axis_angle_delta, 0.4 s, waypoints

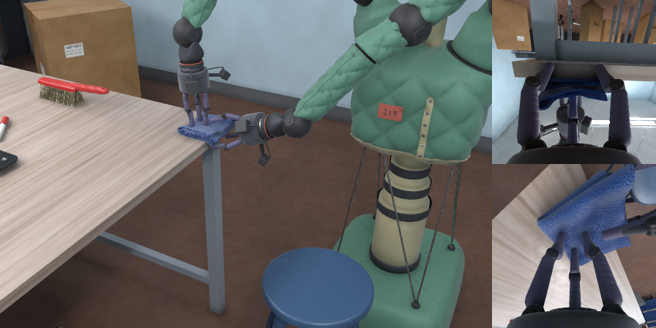R 393 -520 777, 0 9 -100, 0 100 9, 30. L 397 -453 751, 0 -93 -36, 86 18 -47, 71. Camera 1494 237 1417, -75 -42 -51, -48 88 0

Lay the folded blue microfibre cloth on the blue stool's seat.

right position: 0.0 0.2 -0.2; rotation: 0.91 0.42 -0.01 0.3; gripper: 3.1
left position: 0.0 0.2 1.1; rotation: 1.00 -0.01 -0.03 21.8; gripper: 3.1
